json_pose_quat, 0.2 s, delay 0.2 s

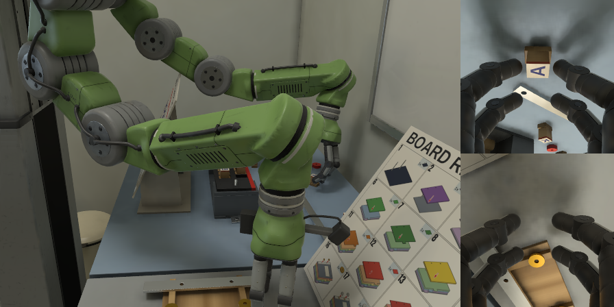R 378 -443 40, 0 0 -100, -34 -94 0, 28, tips 18 -22 147, 18 21 147, -18 22 147, -18 -22 147. L 571 -5 33, -23 -21 -95, 66 -75 0, 28, tips 19 22 147, 18 -22 147, -18 -22 146, -18 22 147. Base. Camera 259 -884 434, 11 93 -36, 99 -11 2
{"right": {"position": [0.378, -0.443, 0.040], "rotation": [0.001, 0.985, -0.174, -0.001], "gripper": 0.028, "thumb": [0.018, -0.022, 0.147], "index": [0.018, 0.021, 0.147], "middle": [-0.018, 0.022, 0.147], "ring": [-0.018, -0.022, 0.147]}, "left": {"position": [0.571, -0.005, 0.033], "rotation": [0.058, 0.923, 0.351, -0.147], "gripper": 0.028, "thumb": [0.019, 0.022, 0.147], "index": [0.018, -0.022, 0.147], "middle": [-0.018, -0.022, 0.146], "ring": [-0.018, 0.022, 0.147]}, "base": [0.000, 0.000, 0.000]}

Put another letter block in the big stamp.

{"right": {"position": [0.377, -0.443, 0.040], "thumb": [0.018, -0.022, 0.146], "index": [0.018, 0.022, 0.147], "ring": [-0.018, -0.022, 0.146]}, "left": {"position": [0.570, -0.005, 0.032], "rotation": [0.058, 0.923, 0.351, -0.146], "gripper": 0.017, "thumb": [0.019, 0.017, 0.147], "index": [0.018, -0.017, 0.147], "middle": [-0.018, -0.018, 0.146], "ring": [-0.018, 0.017, 0.147]}}
